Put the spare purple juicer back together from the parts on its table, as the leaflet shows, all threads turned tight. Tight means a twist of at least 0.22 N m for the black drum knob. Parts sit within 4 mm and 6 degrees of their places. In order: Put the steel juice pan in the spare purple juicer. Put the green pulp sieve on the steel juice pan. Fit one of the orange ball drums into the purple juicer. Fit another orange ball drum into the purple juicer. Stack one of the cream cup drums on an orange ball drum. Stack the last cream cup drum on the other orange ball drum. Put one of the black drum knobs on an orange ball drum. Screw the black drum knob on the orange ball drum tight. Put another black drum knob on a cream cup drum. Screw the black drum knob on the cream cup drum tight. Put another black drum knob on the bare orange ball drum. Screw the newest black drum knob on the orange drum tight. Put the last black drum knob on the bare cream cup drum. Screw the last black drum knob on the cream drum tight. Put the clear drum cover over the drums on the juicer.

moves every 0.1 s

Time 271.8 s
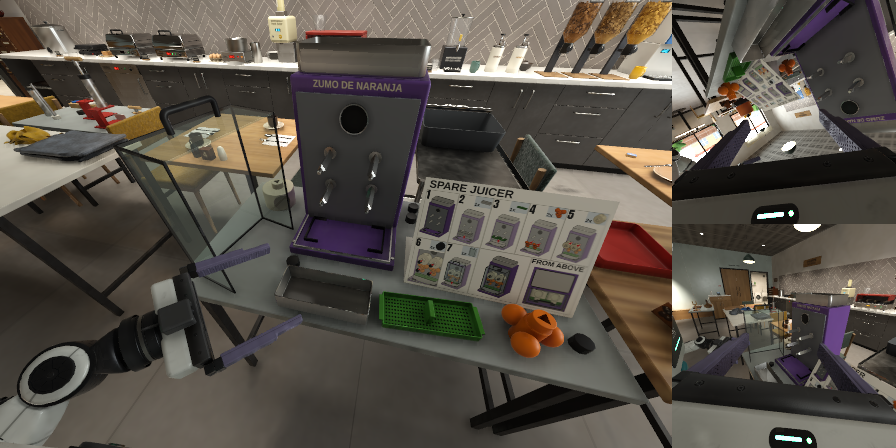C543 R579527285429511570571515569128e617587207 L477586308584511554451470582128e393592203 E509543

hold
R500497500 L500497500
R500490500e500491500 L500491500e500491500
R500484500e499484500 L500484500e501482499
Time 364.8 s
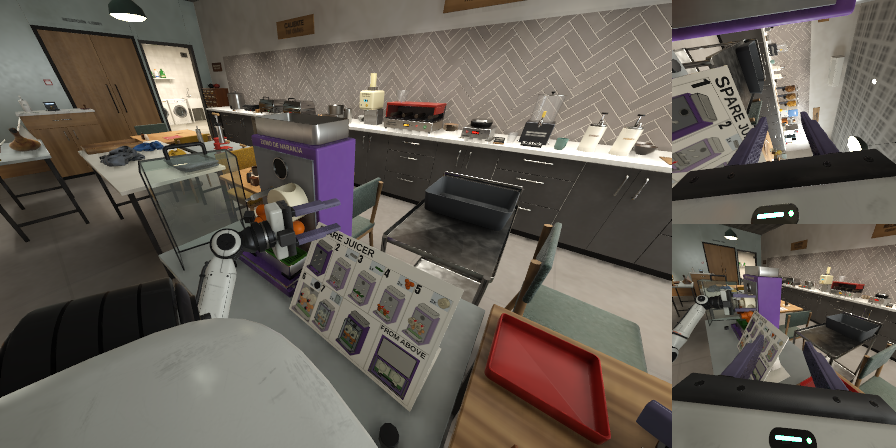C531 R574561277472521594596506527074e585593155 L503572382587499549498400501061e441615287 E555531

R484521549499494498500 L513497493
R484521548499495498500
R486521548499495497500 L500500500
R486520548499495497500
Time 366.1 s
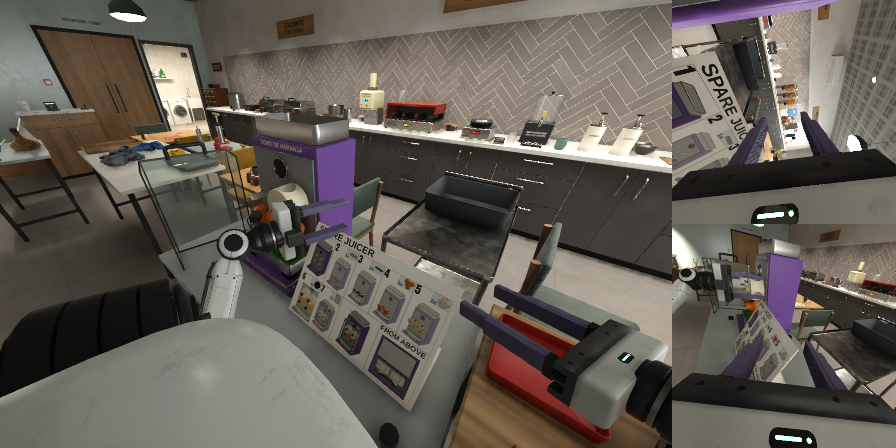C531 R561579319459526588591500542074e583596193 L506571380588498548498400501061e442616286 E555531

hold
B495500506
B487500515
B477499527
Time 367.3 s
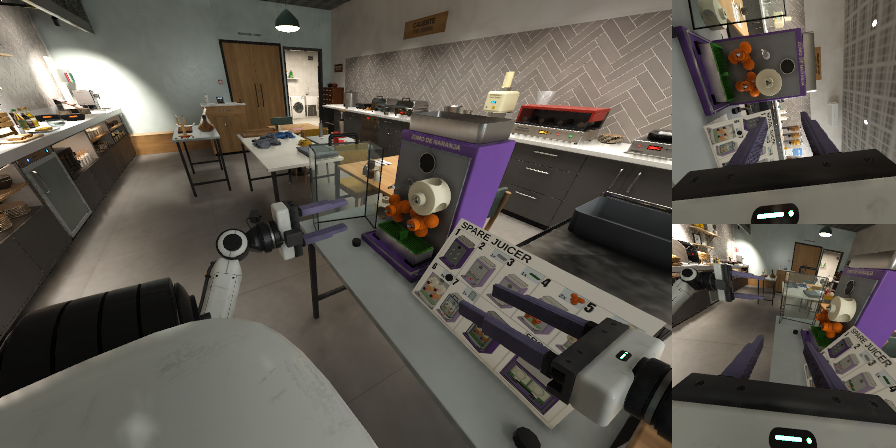C531 R561579319458526587590500543074e586595193 L505571380588499548498400501061e447616290 E555531

B433495578
B435495575
B438495571
B442496567
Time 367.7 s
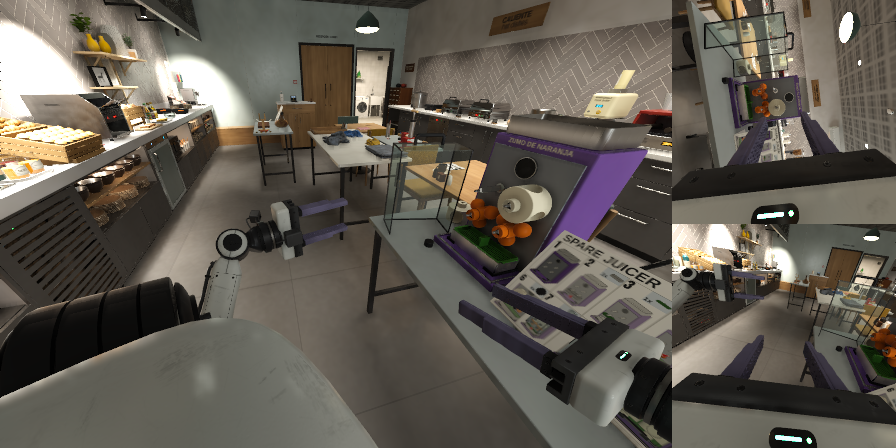C531 R561579319458526587590500543074e585595193 L506571380588498548498400501061e446616289 E555531

B448497560
L501500500 B455498552
B463499543
B471499534
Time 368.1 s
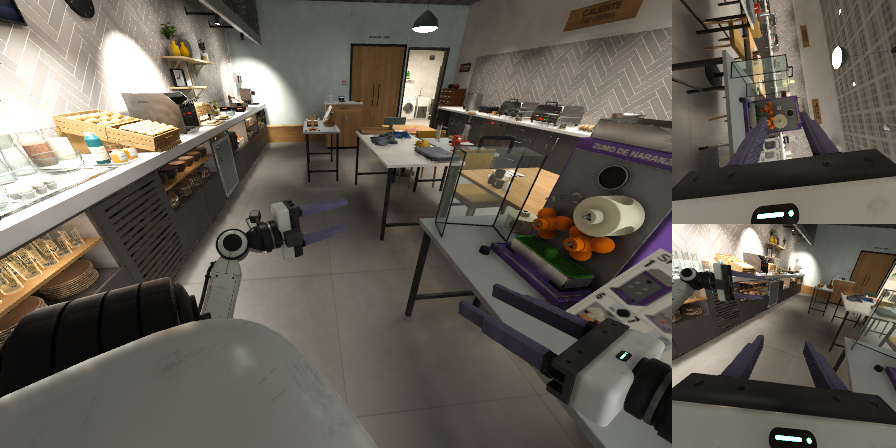C531 R561579320458526587590500543074e584595194 L506571380588498548498400501061e444616288 E555531

L502501500 B480499524
R502500499 L503501500 B490500512
R503501499500501500500 B499500504
R502501500 B506500504
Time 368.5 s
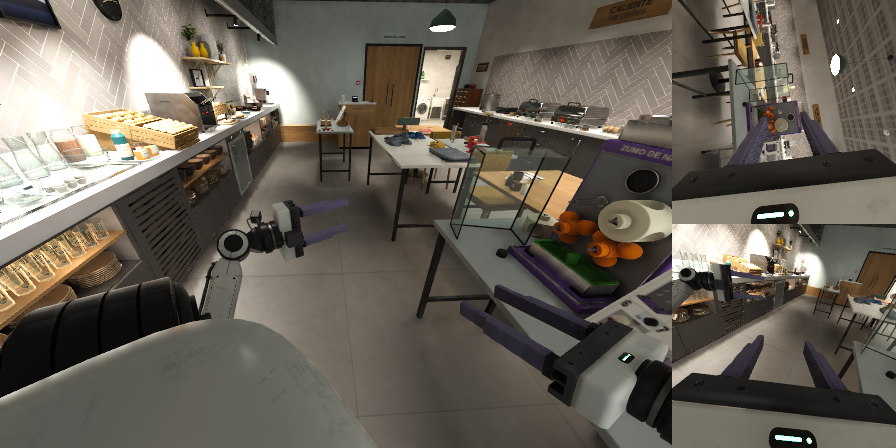C531 R561579319459526588591500542074e583595193 L506571380588498548498400501061e441616286 E555531

B511500510
B516501516
L501500501 B522501521
L500500501 B528501526
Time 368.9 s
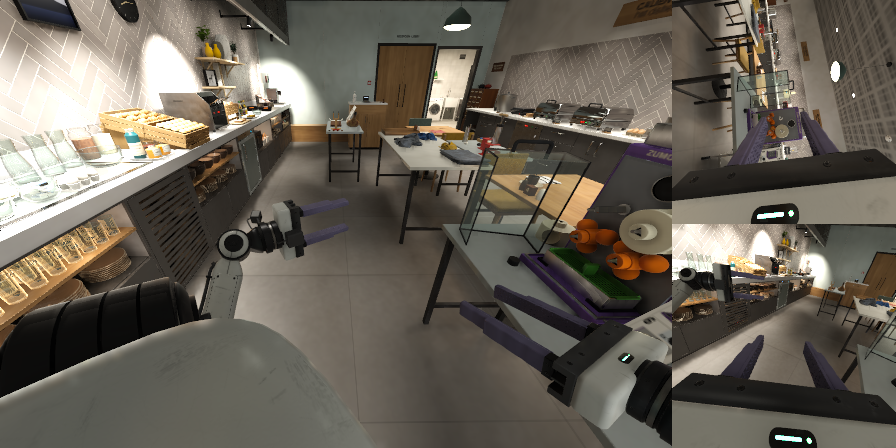C531 R561579319459526588591500542074e582596191 L506571380588498548498400501061e441616286 E555531

R500501501 B533501531
B537501536
B542501541
B547502545
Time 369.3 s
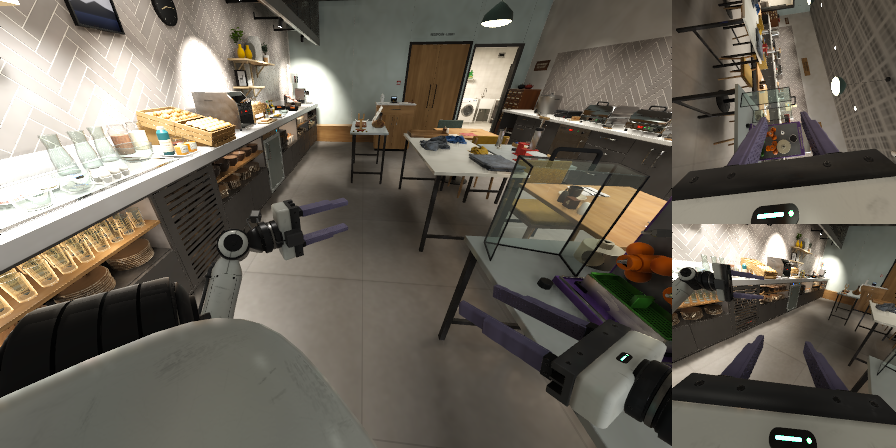C531 R561579319459526588591500542074e583596193 L506571380588498548498400501061e442616286 E555531

R501500501500499500500 B551502549
L500501501 B555503552
B558503556
B562503559
